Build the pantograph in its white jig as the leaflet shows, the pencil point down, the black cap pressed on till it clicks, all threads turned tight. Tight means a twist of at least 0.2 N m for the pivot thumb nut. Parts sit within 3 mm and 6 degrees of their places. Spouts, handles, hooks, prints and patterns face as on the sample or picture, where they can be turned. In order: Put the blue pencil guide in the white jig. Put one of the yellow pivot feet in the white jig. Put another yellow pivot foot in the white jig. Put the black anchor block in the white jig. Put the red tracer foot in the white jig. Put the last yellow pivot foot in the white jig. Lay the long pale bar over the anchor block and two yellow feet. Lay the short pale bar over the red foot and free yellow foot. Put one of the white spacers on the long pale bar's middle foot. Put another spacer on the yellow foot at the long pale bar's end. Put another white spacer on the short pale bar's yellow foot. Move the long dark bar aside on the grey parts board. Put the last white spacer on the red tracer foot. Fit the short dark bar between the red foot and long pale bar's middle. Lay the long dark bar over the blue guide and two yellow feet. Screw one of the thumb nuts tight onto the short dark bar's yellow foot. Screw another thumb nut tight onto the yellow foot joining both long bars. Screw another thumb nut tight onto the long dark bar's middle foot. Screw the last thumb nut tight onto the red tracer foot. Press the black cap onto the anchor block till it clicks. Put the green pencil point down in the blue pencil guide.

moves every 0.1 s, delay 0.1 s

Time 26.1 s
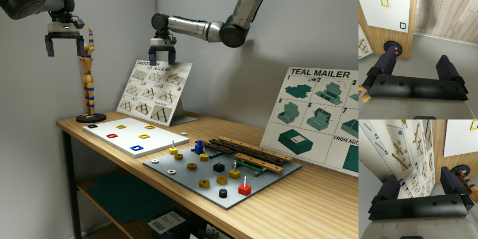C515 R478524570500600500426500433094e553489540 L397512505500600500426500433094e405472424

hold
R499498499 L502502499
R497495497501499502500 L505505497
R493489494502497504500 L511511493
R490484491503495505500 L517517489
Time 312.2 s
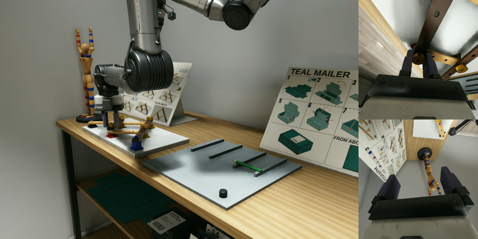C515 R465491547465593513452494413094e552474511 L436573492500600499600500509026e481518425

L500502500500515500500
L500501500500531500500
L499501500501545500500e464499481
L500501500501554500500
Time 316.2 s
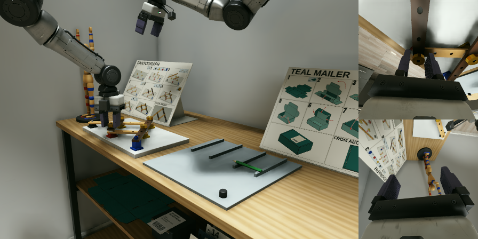C515 R465491547465593513452494413094e552474511 L436574492500600500598500481036e393474448

L500500500500456500500
L500500500500446500500e504510486
L500500500500441500500
L501500499500441500500
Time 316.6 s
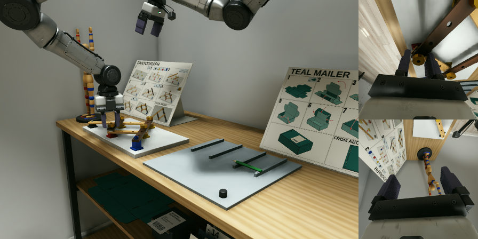C515 R465491547465593513452494413094e552474511 L436574492500600499588500548036e394477444

L500500500500441501500
L500500501500441501500
L500500500500441500500
L500500500500441500500
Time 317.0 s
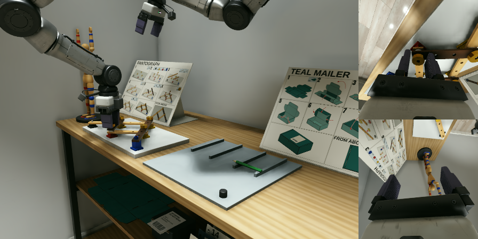C515 R465491547465593513452494413094e552474511 L436574492500600500519500598036e397481438

L500500500500440500500
L501500500500440500500
L501500500500441500500e515517480
L500500500500441501500
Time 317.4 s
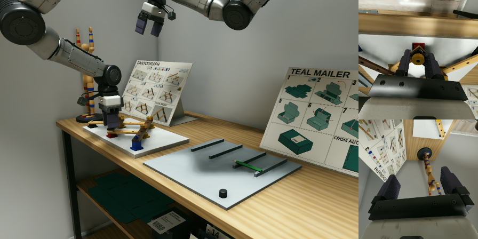C515 R465491547465593513452494413094e552474511 L436574492501600500436501577036e401486431

L500500500500441501500
L500500500500441500500
L500500500500441500500
L500500500500441501500
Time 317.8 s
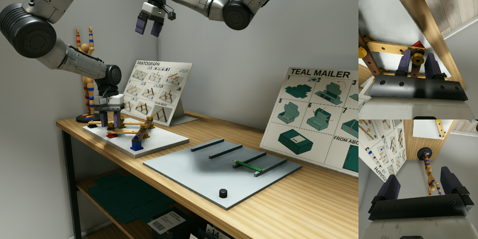C515 R465491547465593513452494413094e552474511 L436573492500600500400500499036e409494423

L500500500500441501500
L501501500501441500500
L500501500501441500500
L500500500500441500500
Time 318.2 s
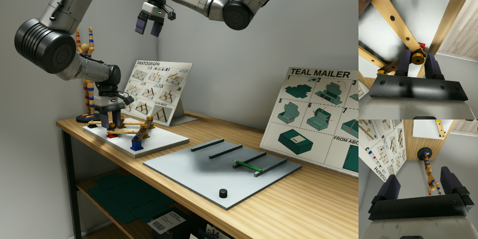C515 R465491547465593513452494413094e552474511 L436574492500600500437500422036e423503415

L500500500500441500500
L501500500500441501500
L501500500500441501500
L501500501500441500500
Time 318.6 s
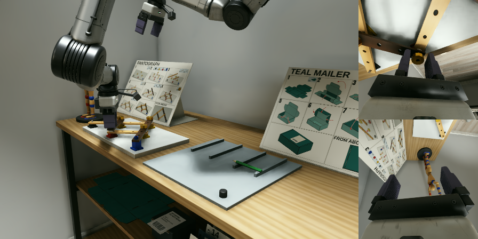C515 R465491547465593513452494413094e552474511 L436574492500600500521500402036e443512412

L500500501500441500500e550512509
L500500501500443501500
L500499501500451501500
L501499501500462500465e530503512
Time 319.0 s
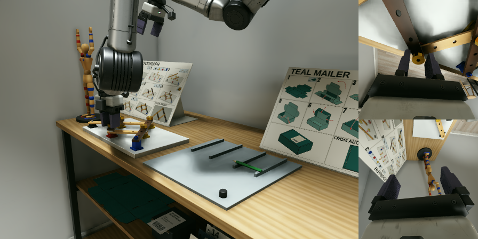C515 R465491547465593513452494413094e552474511 L436574492500600500588500452036e465517416

L500500501500479500500
L499500501500493501500
hold
hold
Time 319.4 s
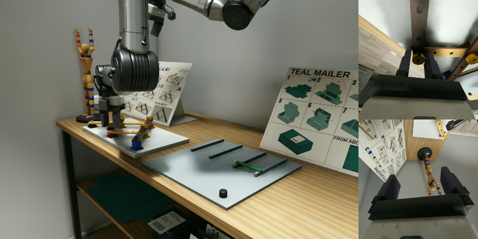C515 R465491547465593513452494413094e552474511 L436574492500600500597500478029e473518420

hold
hold
hold
L499500500500515500500
L499500500500531500500
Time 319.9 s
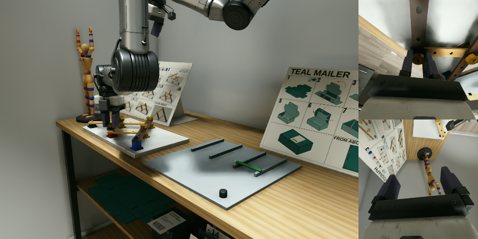C515 R465491547465593513452494413094e552474511 L436573492500600500597500475026e473518420

L499500500500545500500e461496487
L500501500500554500500
L499501500500559500500
L500501500500560499500e447486493
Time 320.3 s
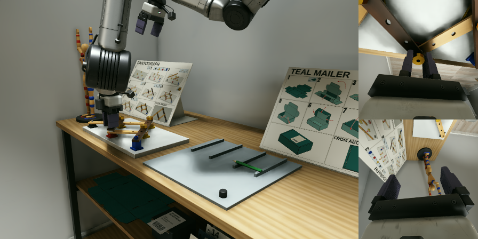C515 R465491547465593513452494413094e552474511 L436574492499600500558500418025e459516415

L500500500500560499500
L500500500500560500500
L500501500500559500500
L500501500500559500500
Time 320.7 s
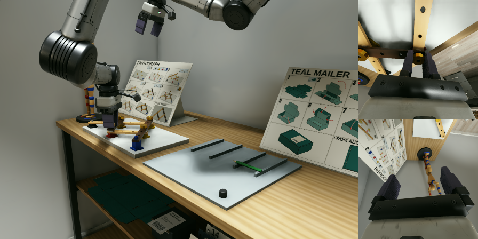C515 R465491547465593513452494413094e552474511 L436574492500600500473500404024e437510413

L500500500500559500500
L500501500500559500500
L500501500499559500500
L500501500499560500500
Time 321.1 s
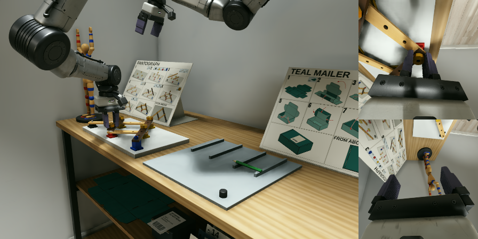C515 R465491547465593513452494413094e552474511 L436574493500600500408500460024e419501417

L500501499500560500500
L499501499500559500500
L499501499500559501500
L499501500500559501500
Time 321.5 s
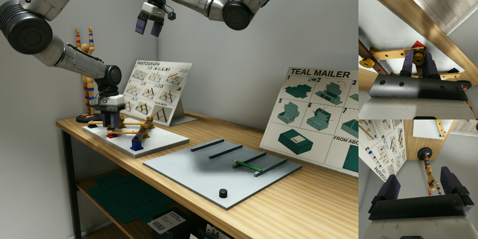C515 R465491547465593513452494413094e552474511 L436574492501600500411500546024e407492425

L499501500500559501500
L499501500500559501500
L499501500500559501500
L499501500500560500500
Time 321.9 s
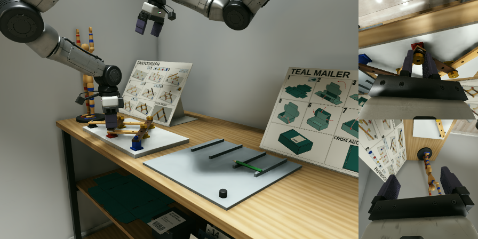C515 R465491547465593513452494413094e552474511 L436574492500600500479500598024e400485433

L499501500500560500500
L499501500500559501500
L499501500500559501500
L499501500500560501500
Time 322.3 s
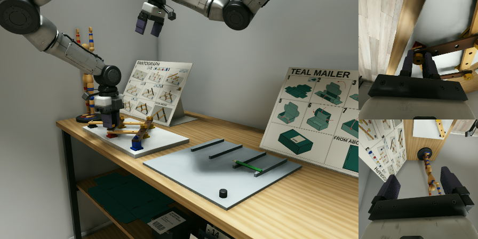C515 R465491547465593513452494413094e552474511 L436574492500600500562500578024e396479440

L499501500500560501500
L500501500500558500500
L500501500500549500500
L500501500500538500511
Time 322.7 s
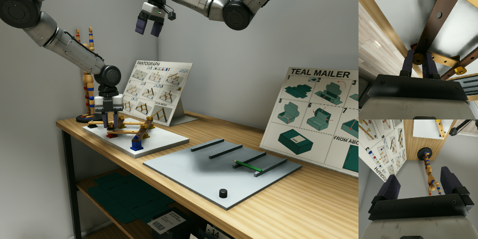C515 R465491547465593513452494413094e552474511 L436574492500600500600500504024e394475446

L500501500500522501500
L500501500500508501500
hold
hold
